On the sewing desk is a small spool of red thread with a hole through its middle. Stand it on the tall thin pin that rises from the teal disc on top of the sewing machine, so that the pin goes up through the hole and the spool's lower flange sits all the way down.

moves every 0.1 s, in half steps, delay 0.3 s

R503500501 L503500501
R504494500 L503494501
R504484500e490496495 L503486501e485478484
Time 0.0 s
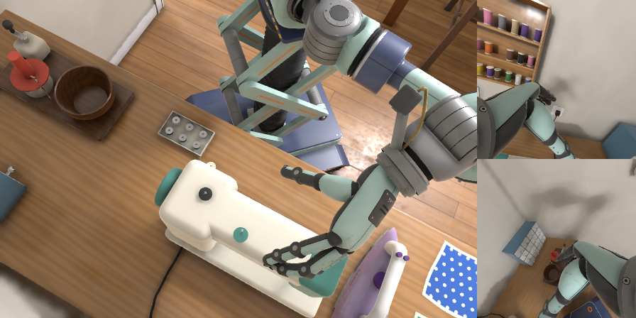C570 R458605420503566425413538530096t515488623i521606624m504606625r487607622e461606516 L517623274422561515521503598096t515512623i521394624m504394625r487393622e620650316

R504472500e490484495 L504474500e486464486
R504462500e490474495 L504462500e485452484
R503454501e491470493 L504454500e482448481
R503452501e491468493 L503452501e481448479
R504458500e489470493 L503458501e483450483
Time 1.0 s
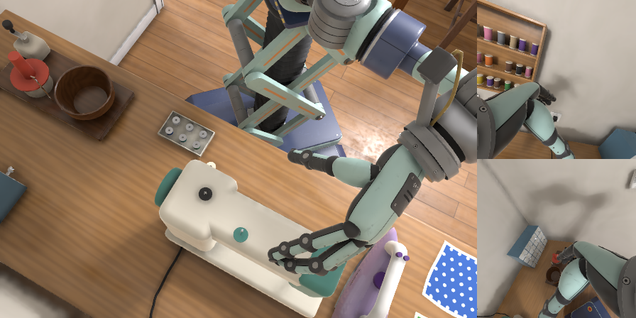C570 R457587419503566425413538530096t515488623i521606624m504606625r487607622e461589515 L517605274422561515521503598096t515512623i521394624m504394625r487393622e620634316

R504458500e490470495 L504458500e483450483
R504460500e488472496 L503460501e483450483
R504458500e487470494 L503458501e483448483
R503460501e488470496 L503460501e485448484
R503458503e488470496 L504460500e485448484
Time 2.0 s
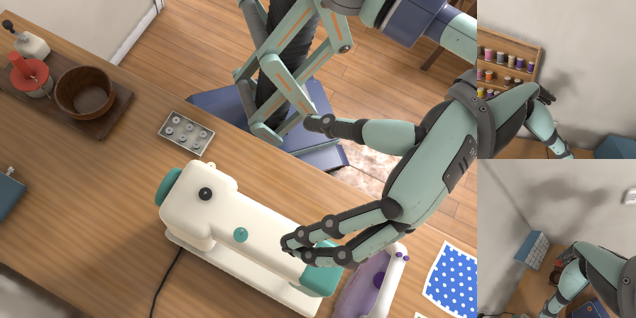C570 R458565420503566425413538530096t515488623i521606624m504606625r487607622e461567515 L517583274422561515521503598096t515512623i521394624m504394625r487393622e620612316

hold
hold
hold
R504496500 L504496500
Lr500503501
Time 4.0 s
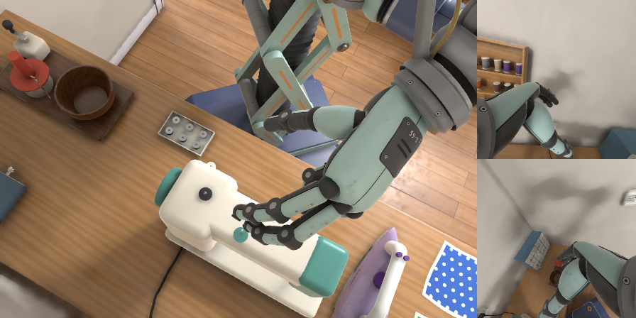C570 R458565420503566425413538530096t515488623i521606624m504606625r487607622e461566516 L503590279432572512530513595077t515500625i524410626m506406625r490460566e614606311

L419554535477520483500t500495500i500504500m501505500
L424556537475520486500t500496500m500503500
L425560539475520486500t500496500i500501500
L429564540475520486500t500488499i499505499m500507499r500500497
L435570542478520487500t500501500i500501500m500501500r500501500
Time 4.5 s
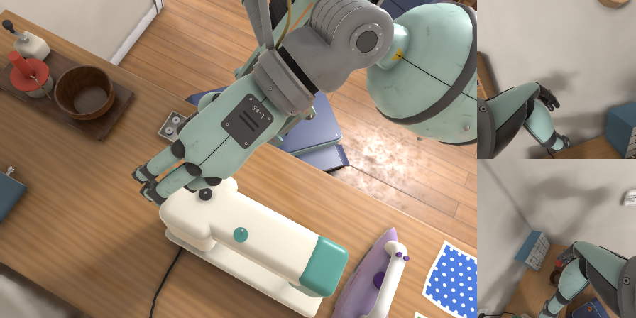C570 R458565420503566425413538530096t515488623i521606624m504606625r487607622e461566516 L479605289447585504550527582057t515490624i524418626m507417625r490460566e597604299

L439574542479520489500t500502500i500499500r500500501
L446576544477520490500
L453578546477520490500
L458582546477520490500
L462586547477520491500
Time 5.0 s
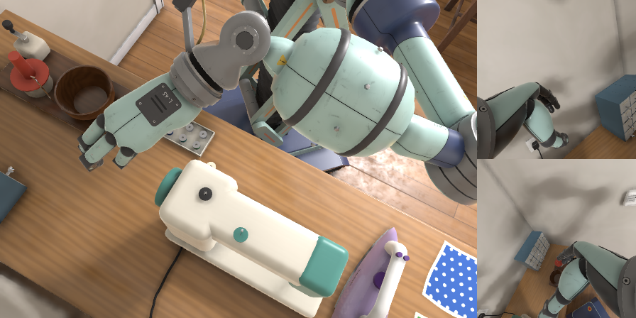C570 R457565420503566425413538530096t515488623i521606624m504606625r487607622e461566516 L461626300458591494568536564053t515487624i524419625m506419625r490460566e577611289

L469590548477520491500e424556492
L477590547477520491500
L484590547477520491500
L490594547477518491500
L498594546477518491500
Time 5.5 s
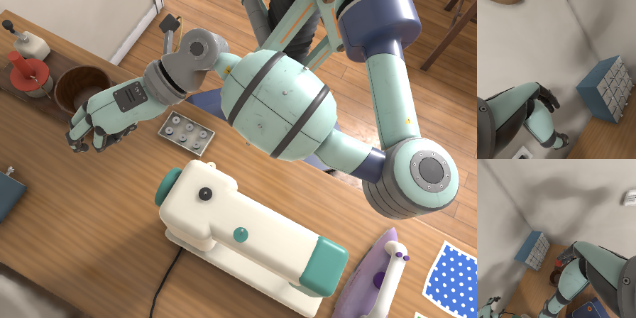C570 R457565420503566425413538530096t515488623i521606624m504606625r487607622e461566516 L451650313464592482582540540054t515488624i524419625m506419625r490460567e562623287

L507596547477520491500
L515596546477520491500
L525594544479518491500
L533592541479518491500
L542590537479518491500e490540512
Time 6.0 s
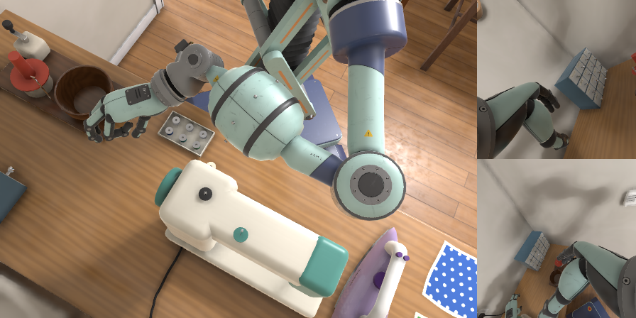C570 R457565420503566425413538530096t515488623i521606624m504606625r487607622e461566516 L451677326467589469591539515054t515488624i524419625m506419625r490460567e554637289

L553588533479518489500
L563584530481518488500
L572580526482518487500
L580570519482518486500
L585564510483518483500
